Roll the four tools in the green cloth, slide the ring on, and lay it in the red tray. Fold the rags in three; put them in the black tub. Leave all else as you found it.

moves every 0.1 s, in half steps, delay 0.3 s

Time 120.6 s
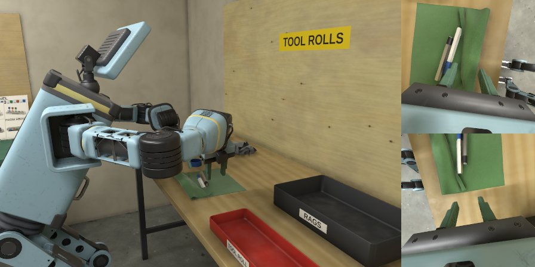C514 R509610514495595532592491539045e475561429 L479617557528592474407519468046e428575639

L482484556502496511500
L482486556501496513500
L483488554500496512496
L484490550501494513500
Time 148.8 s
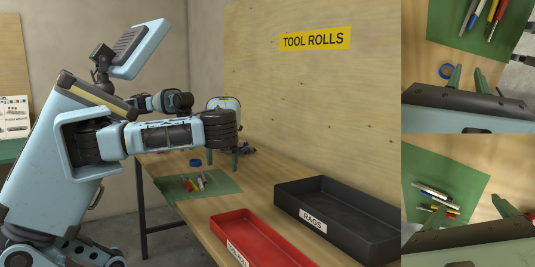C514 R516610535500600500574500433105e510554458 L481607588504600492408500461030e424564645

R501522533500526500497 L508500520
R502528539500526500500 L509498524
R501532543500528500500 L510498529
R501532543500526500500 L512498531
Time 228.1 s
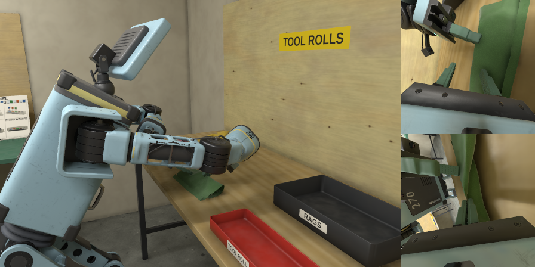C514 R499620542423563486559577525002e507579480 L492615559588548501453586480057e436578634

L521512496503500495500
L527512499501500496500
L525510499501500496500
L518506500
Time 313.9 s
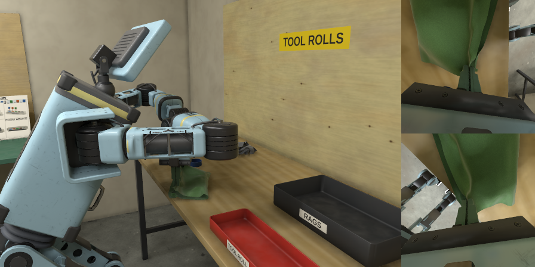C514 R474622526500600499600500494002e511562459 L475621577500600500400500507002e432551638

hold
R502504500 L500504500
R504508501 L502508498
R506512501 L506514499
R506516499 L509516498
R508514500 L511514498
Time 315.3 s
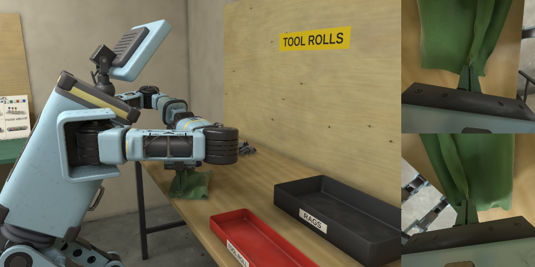C514 R479626526500600499600500494002e511565456 L481625576500600500400500507002e436554635

R518492500 L521490498500500502500e511492488
R516486499501500504500 L521484498499500504500e511486486
R516482499501500506500 L520480500501500506500
R516482499501500506500 L518482500500500508500
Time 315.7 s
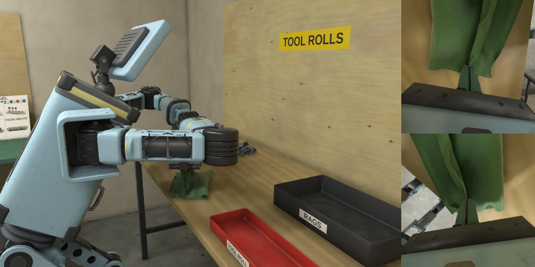C514 R483625525499600500600501493002e510564453 L486624576499600500400499507002e438554633

R516484499500500508500 L518484500500500508500
R521486498500500508500 L523486499500500508500
R523488499500500508500 L525490497502500511500
R521492498500500508500 L527496499502500511500
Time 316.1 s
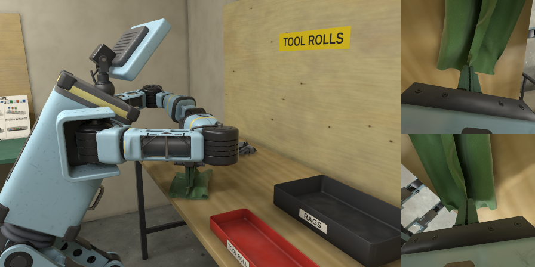C514 R487621525493600500600507493002e510563450 L491620576493600500400493507002e441552630

R519496498500500510500 L525498499500500508500
R518500500 L521500498501500506500
R516502499499500504500 L518502500501500504500
R513504499499498504500 L516506499499500504500
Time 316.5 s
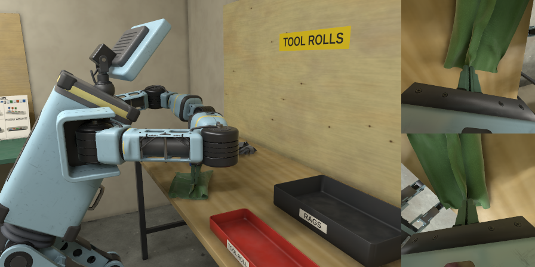C514 R491620525487599501599513493002e510563448 L496619575487599501401487506002e445553624

R512506500501500504500 L515510499
R508506500 L513510499502500502500
R506504499500500502500 L508506500
hold
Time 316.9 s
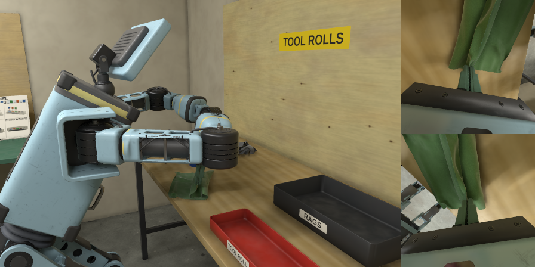C514 R494621525483599500598517494002e510564447 L499620575484599500402484506002e448555620

L500502500
hold
hold
hold
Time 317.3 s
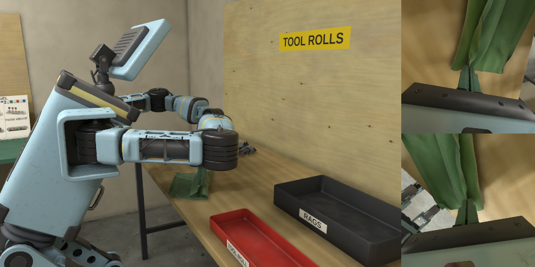C514 R495621524483598500598517494002e510565447 L501621575483599501402483506002e449555619

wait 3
R500502500 L496500501
L492502500
L487504501500500502500
R502502500 L483504503
L484504501
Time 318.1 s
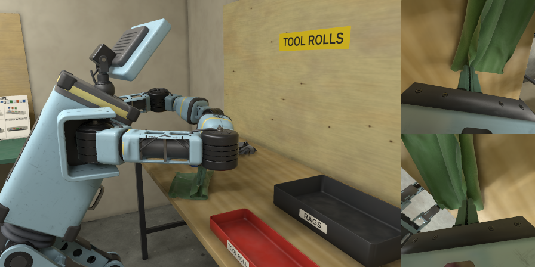C514 R495621524483598500598517494002e510565447 L500621575483599501402483506002e448555620

L487504501
L492504500
R500502500500500500510 L496502501500500500510
R500502500500500500506 L498502500500500500506
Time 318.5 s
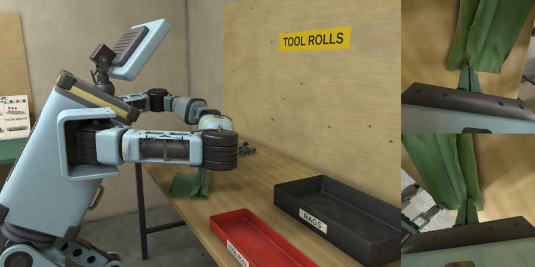C514 R495622525483598500598517494002e510565447 L497622575482598501402482506002e447556622

hold
hold
R500500500500500500505 L500500500500500500507
hold
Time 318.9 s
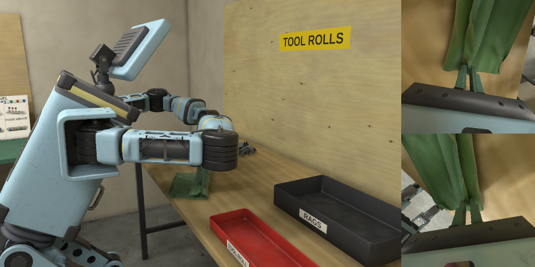C514 R495622525483598500598517494008e510565447 L496622575482598501402482506006e447556622

hold
hold
R500498500 L500498500
R500490500 L502488500498500498500
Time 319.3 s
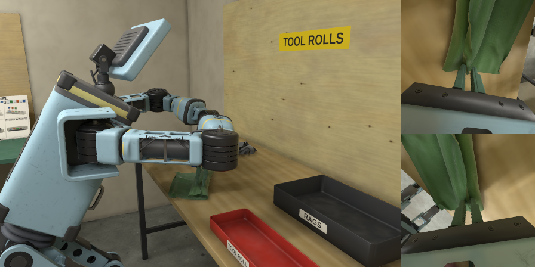C514 R495622525483598500598517494013e510565447 L496623575482598501402482506013e447556622

R500480500500500498504 L502476500499500496504e495482505
R500474500501500494500e500478498 L502470500501500496500e495476503
R500474500499500494500 L500470500501500496505e495480503
R494480501499500494500 L494476499499500494500e489486512
R483490505499500494503 L484486499500500492500e486488520
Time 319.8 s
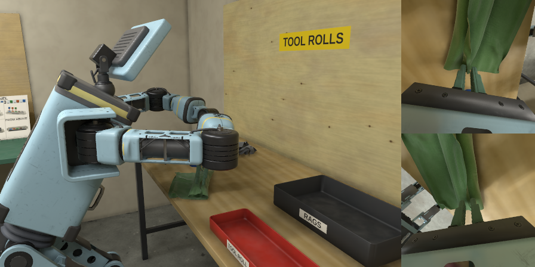C514 R495619525484599501598516494017e510563447 L496619575484599501401484506017e446553623

R468494506500500492500 L472492496500500492500e479490524
R460494508500500492500 L464492497500500492505e474486529
R455496509500500492500 L458496497499500494500e474486527
R455498509499500494500 L458496497499500494500e474490527
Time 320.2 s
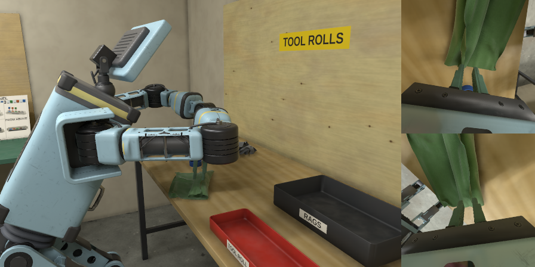C514 R493616525489599500599511494020e510560449 L494615575489599501401489506020e443550627

R458506508499500496500 L460504498499500494500e476498526
R461510508501500496503 L462508498499500496500e479500522
R461520508501500496500 L460520498498502498500e481506521
R462526506499500496500 L460524498499500496503
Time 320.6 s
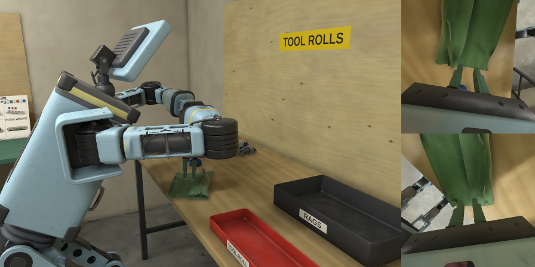C514 R483615527495600500600505494020e510558454 L485614574495600500400495506025e437548632

R464528507 L462526498
R468528506500500498500 L466526497500500498500
R477522503 L476520499500500498500
R485514503500500498500 L484514499
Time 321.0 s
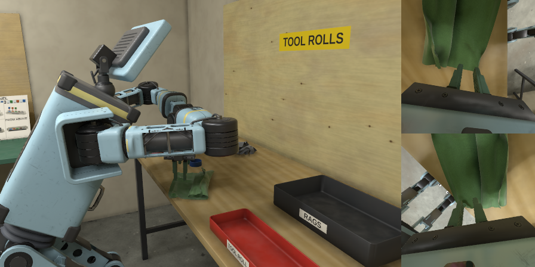C514 R475619529498600499600502494023e511560461 L476618574499600500400499506028e434550636

R491508502 L492508500
hold
hold
hold
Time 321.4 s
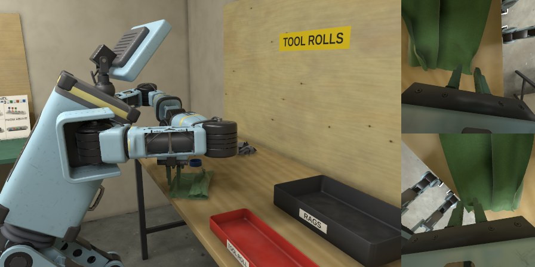C514 R471624530500600500600500493023e511562464 L472622574500600500400500506028e432551638

R500502500 L500504500
R500504500 L498510500
R498508500 L498516498
R498510500 L496518497500502498497
R496512499 L498520500500500498497
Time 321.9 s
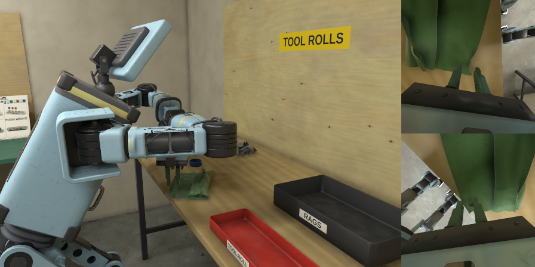C514 R471624530500600500600500493023e511563464 L471623574499600500400499506028e433552638

R496514499 L498518500
R498512500 L498516500
R500510500 L498514500
R500510500 L500510500
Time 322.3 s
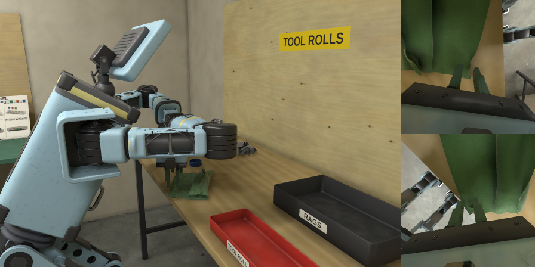C514 R470627529500600500600500493023e511564464 L471627574500600500400500506025e433554638

R500508500 L500506500500500500495
R500506500
R500506500 L498500500500502500495
R500506500 Le500490498
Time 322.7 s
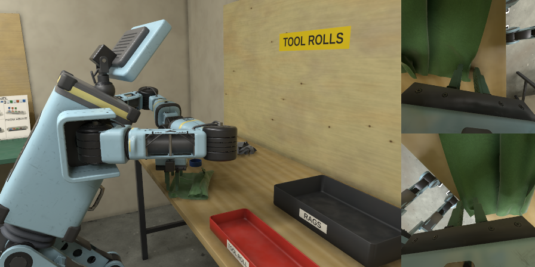C514 R470629529500600500600500493023e511566464 L471630574500600500400500506020e433556638

R500506500 L500500500500500500495
hold
R500504500
R500502500
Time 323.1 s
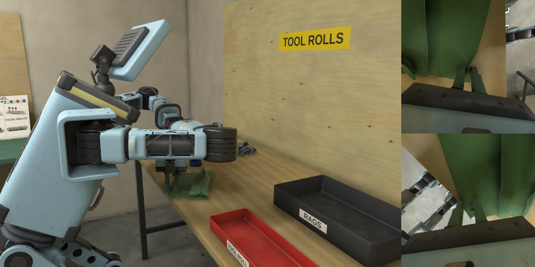C514 R470630529500600500600500493023e511566464 L470630574500600500400500507010e433554638

hold
L498500500
L498500502500500500503
L500500502
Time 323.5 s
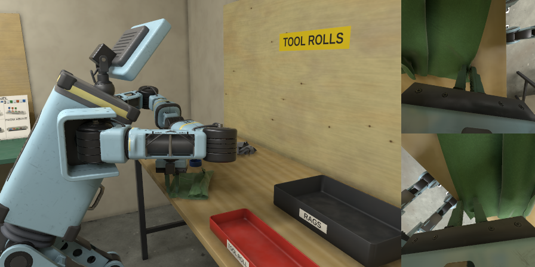C514 R470631529500600500600500493023e511566464 L470630574500600500400500507010e433554637

L500500500500500500495
R500502500
hold
R500500500
hold
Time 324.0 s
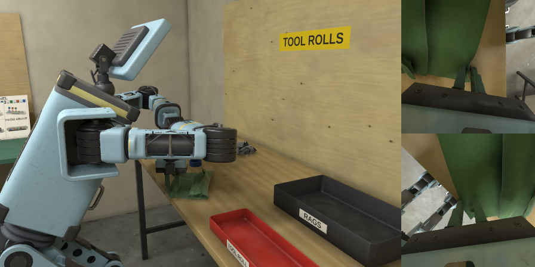C514 R470631529500600500600500493023e511567464 L470630574500600500400500507013e433554638

hold
hold
hold
hold
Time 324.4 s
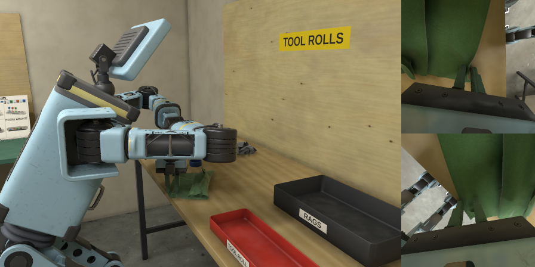C514 R470631529500600500600500493023e511567464 L470630574500600500400500507005e433554638

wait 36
L500500500500500500495
hold
R500502500
hold
hold
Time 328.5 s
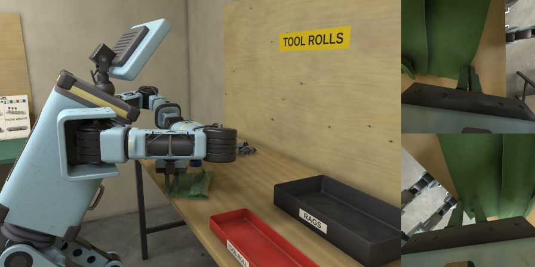C514 R470631529500600500600500493023e511567464 L470630574500600500400500507002e433554638

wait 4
R500502500
R500504500
R500504500
R500506500
hold
R500504500
